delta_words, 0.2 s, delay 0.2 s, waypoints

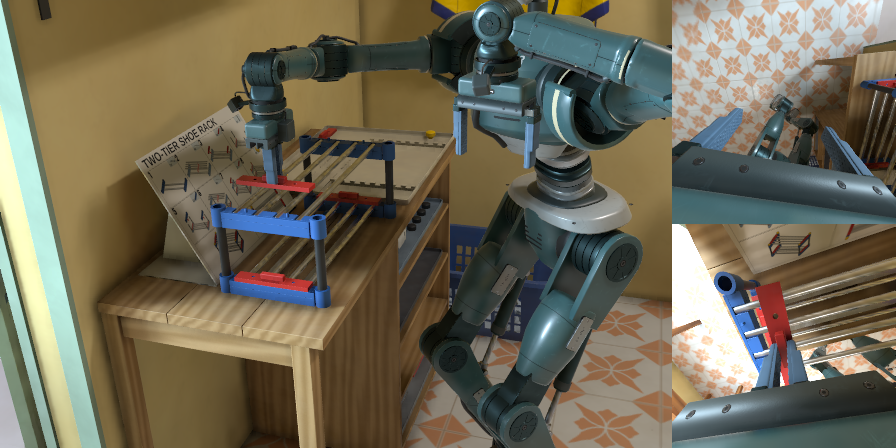R -147 545 1416, 0 100 0, 40 0 92, 11. L 230 432 1178, 1 100 0, -78 0 63, 110. Base. Camera 784, -2 42 91, 100 5 0

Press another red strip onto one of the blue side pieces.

R up 1 near 19 ccw 2 tipleft 1 close 11 L right 0 B500500500
